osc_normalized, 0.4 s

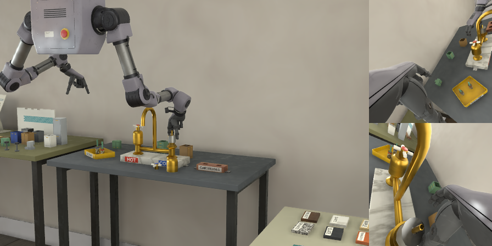R 481 -273 144, 0 0 -100, 70 71 0, 78, tips 10 0 124, 25 92 125, 5 93 125, -11 40 66, -27 38 59. L 415 304 358, 0 0 -100, -85 53 0, 71, tips 15 12 123, 26 -105 125, 5 -44 74, -11 -40 66, -27 -38 59. Base. Camera -1669 -1419 561, 88 45 -14, 45 -89 0

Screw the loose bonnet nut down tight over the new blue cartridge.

[-0.272, -0.071, 0.010, 0.000, 0.000, 0.322, -0.66, 0.013, 0.015, -0.002, 0.000, 0.000, 0.000, 0.000, 0.000, 0.000, 0.000, 0.000, 0.000, 0.000, 0.000, 0.000, 0.000, 0.000, 0.000, 0.000, 0.000, 0.000, -0.49, 0.000, 0.000, 0.000, 0.000, 0.000, 0.000, 0.000, 0.000, 0.000, 0.000, 0.000, 0.000, 0.000, 0.000, 0.000, 0.000, 0.000, 0.000]
